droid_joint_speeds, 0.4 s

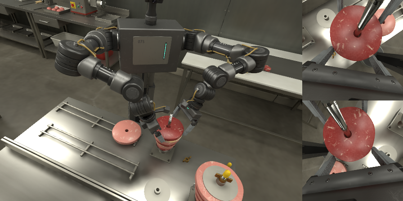R joints 105 19 -114 98 -44 20 -105, 523 -37 209, -8 42 -91, 99 17 -1, 110. L joints 100 30 -104 113 -54 2 -85, 500 84 208, 8 -41 -91, -98 -19 0, 110. Torso joints 855. Base. Camera 1002 -220 841, -72 21 -66, 20 98 9

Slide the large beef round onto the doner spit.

[0.01, 0.05, -0.02, 0.01, 0.00, 0.01, -0.04, 0.00, 0.00, 0.07, 0.00, 0.05, 0.00, 0.00, -0.03, 0.00, 0.000, 0.000, 0.000, 0.000]
